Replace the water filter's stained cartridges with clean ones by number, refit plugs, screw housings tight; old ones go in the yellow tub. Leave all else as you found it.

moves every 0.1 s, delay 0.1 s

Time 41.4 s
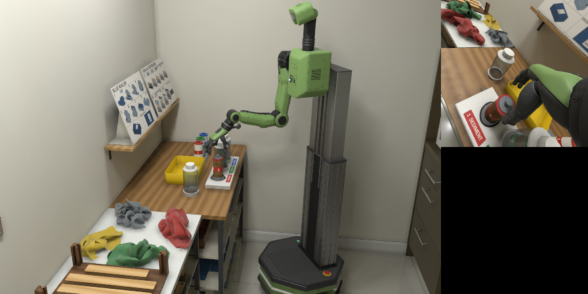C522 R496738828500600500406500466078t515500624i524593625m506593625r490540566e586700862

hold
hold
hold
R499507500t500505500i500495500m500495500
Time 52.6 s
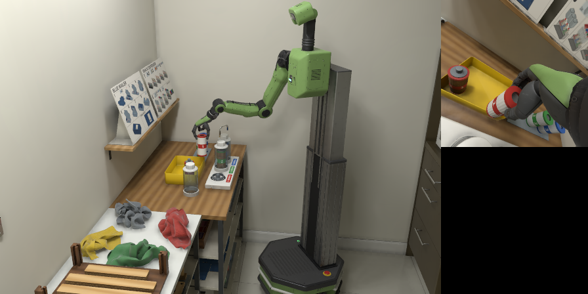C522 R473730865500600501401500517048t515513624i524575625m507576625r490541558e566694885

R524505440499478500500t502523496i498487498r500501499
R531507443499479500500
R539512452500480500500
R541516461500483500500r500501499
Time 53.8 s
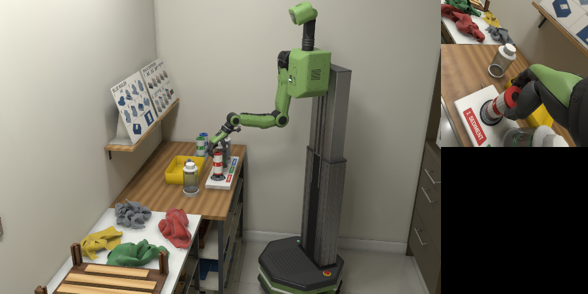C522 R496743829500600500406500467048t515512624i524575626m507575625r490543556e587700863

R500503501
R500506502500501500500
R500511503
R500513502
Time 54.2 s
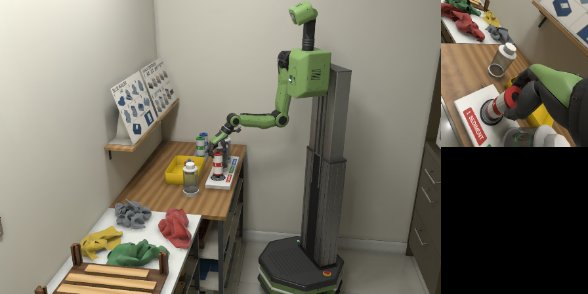C522 R496744829500600500406500467048t515512624i524575626m507575625r490543556e587700863

R500514501
R500512500
R500509500
R500505500
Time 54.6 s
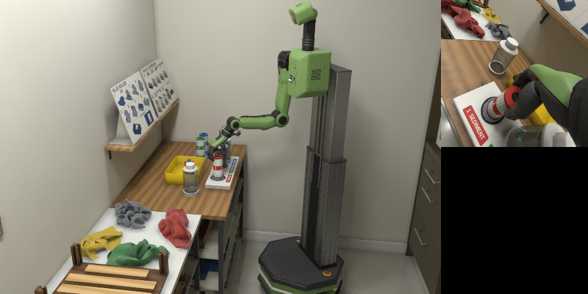C522 R496749830500600500405500468048t515512624i524575626m507575625r490543556e587700864

hold
hold
R500502500
hold
Rt501518498i499491498m500492498
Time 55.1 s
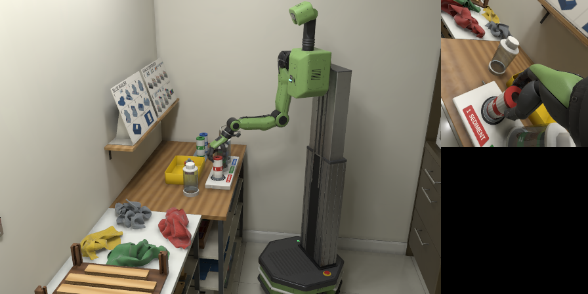C522 R495750830499600500405499468048t516512624i524575626m507575625r490543556e587700864

Rt500506500i500497500m500497500
R501503500t500499500i500501500m500501500
Rt500498500i500502500m500502500
R500499500t500497500i500503500m500504500
R499485500t500496500i500504500m500504500
R495470501500501500500t499493500i499512500m500510500r500498504
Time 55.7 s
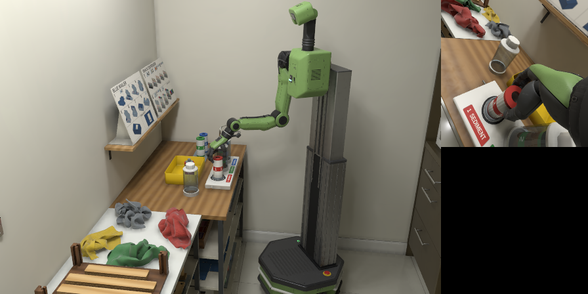C522 R496751830500600500405500467053t516509624i524577626m507578625r490543556e587700864

R480468502500503500500i499510500r500499505
R461475504500506500500t499499500r500500507
R446486505500507499500t500502500r500499506
R440495505500507499500r500499505
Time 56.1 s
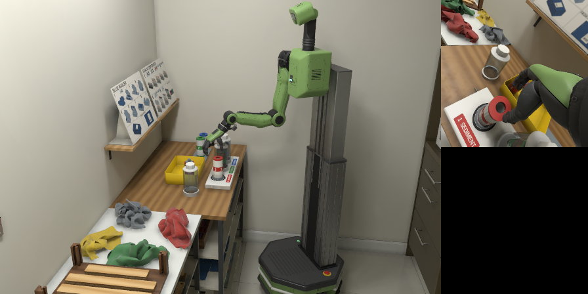C522 R488739831500600500404500471069t515503624i523588626m507587625r490542561e579699863

R440503503500506500500
R444508501500505501500
R455511499
R467512498
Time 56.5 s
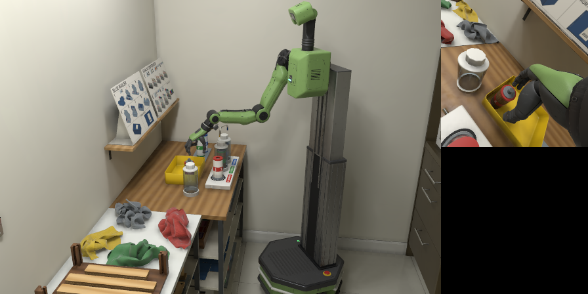C522 R464740832501600500402501480067t515505624i523588626m507587625r490541565e557691861

R482509499
R493504500
hold
hold
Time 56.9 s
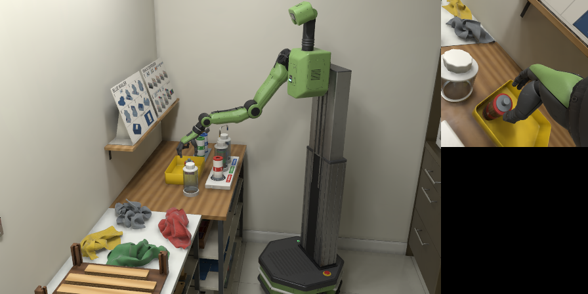C522 R454743831500600500402500481067t515505624i523588626m507587625r490541565e547684858

hold
hold
hold
hold
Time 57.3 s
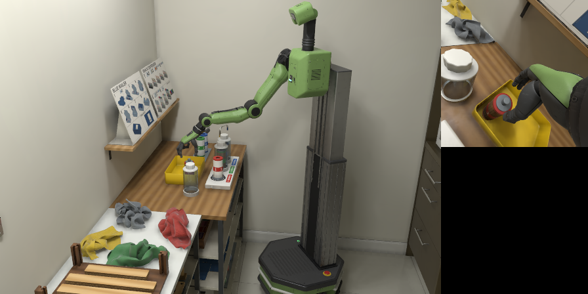C522 R454743831500600500402500481067t515505624i523588626m507587625r490541565e547685858

hold
R501500500
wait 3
R501504498t500508500i500493500m500492500
R502508497t500512500i500490500m500488500
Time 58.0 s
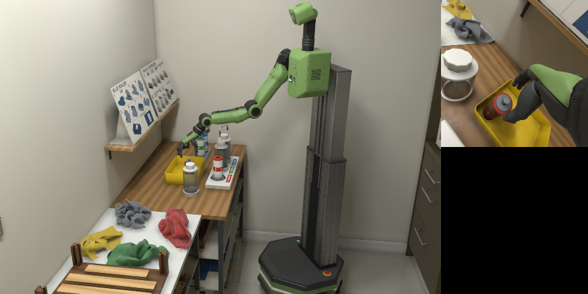C522 R455743831500600500402500481067t515505624i523588626m507587625r490541565e548685858

R502511497500499500500t500511500i500490500m500488500
R501511498t500510500i500489500m500488500
R501510499t500510500i500488500m500488500
R500507500t500509500i500487500m500488500
